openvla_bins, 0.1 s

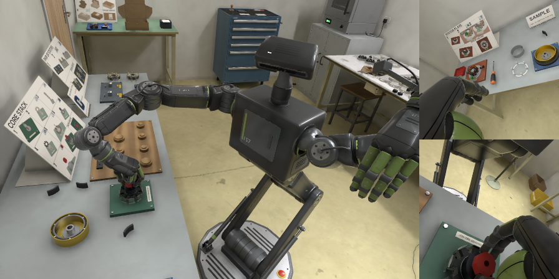R -280 150 991, -6 83 56, 99 -1 11, 25, tips 14 26 124, 24 66 125, 6 65 125, -10 43 56, -22 42 51. L 311 68 541, -7 82 56, 76 -32 57, 96, tips 15 12 123, 21 -106 124, 4 -106 125, -13 -107 122, -28 -104 102. Base. Camera 774, 7 -82 -56

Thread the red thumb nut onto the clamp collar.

128 128 128 128 135 134 26 128 128 128 128 128 128 128 128 128 128 128 128 128 128 128 128 128 128 128 128 128 255 128 128 128 128 128 128 128 128 128 128 128 128 128 128 128 128 128 128
